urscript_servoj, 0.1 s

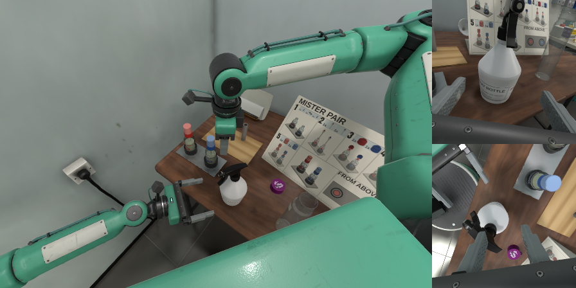R joints 107 44 -103 126 99 -82 10, 449 -155 267, 0 1 -100, 94 -34 0, 50. L joints 40 40 -83 117 107 -13 116, 383 -69 102, 2 -98 -20, -100 -2 0, 110. Torso joints 630. Base. Head -18 49. Camera 129 -24 667, 62 -20 -76, -31 -95 0
servoj([1.8647, 0.7667, -1.7943, 2.1924, 1.7325, -1.4292, 0.1720]) # right
rq_move(139) # right
servoj([0.7026, 0.6902, -1.4508, 2.0349, 1.8611, -0.2281, 2.0269]) # left
rq_move(1) # left
set_torso([0.630])
set_base([0.000, 0.000, 0.0000])
set_head([-0.3192, 0.8615])

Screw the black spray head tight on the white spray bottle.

servoj([1.8695, 0.8165, -1.7550, 2.2762, 1.7513, -1.4618, -0.1019]) # right
set_base([0.000, 0.000, -0.0001])
